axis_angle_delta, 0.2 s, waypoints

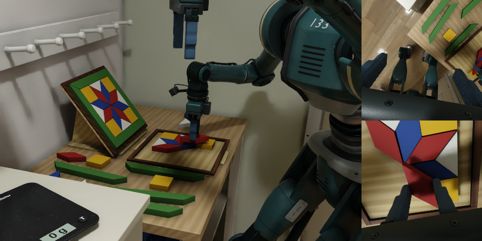R 284 -335 61, 1 -1 -100, -42 -91 0, 37. L 415 38 415, 0 0 -100, 0 -100 0, 110. Base. Camera 597 877 567, -20 -92 -35, -98 20 4

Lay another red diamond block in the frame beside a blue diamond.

right position: -0.7 1.2 -0.4; rotation: -0.02 -0.01 -1.00 2.8; gripper: 3.3
base: 0.0 0.0 0.0
